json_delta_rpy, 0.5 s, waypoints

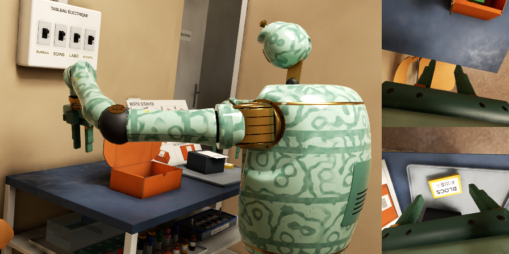R 534 -530 945, -1 -1 -100, -97 -24 1, 94. L 588 272 1042, 0 -16 -99, -100 1 -1, 40. Base. Camera -373 1201 1317, 53 -84 -14, -83 -55 12

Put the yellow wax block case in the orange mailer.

{"right": {"position": {"x": -1.1, "y": 1.7, "z": -44.0}}, "left": {"position": {"x": -0.1, "y": -0.4, "z": 0.2}}, "base": {"forward": -0.1, "left": 0.1, "turn_left": 0.0}}
